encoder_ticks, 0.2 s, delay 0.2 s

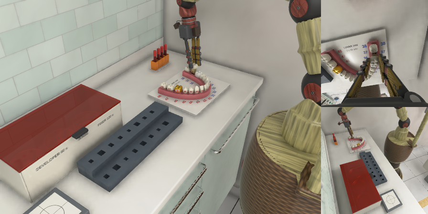R joints 25 30 26 71 -3 67 169, 586 -275 93, -23 5 -97, -22 -98 0, 28. Torso joints 260. Camera 30 828 710, 45 -68 -58, -83 -56 0
2334,2388,2339,2853,2014,2809,3972,28,260

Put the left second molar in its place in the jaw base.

2335,2402,2349,2852,2013,2784,3973,0,260
